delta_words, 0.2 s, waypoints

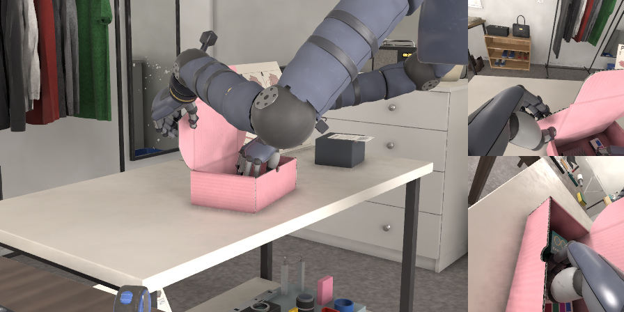R 57 395 1515, -12 98 15, -73 2 -68, 1, tips 15 38 124, 20 52 124, 4 54 124, -12 56 122, -27 58 109. L -101 224 1414, 31 72 62, 89 1 -45, 12, tips 15 -33 124, 21 -60 125, 4 -61 125, -13 -58 122, -28 -60 109. Base. Camera 413, 0 21 98, 100 0 0

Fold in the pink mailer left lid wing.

R right 2 down 16 tipright 1 open 4t501500500i501505502m500503502r500501500l500501500 L left 3 down 2 away 2 tipaway 0 close 9t500495500i500506500m500505500r500503499l500506500 B500500500
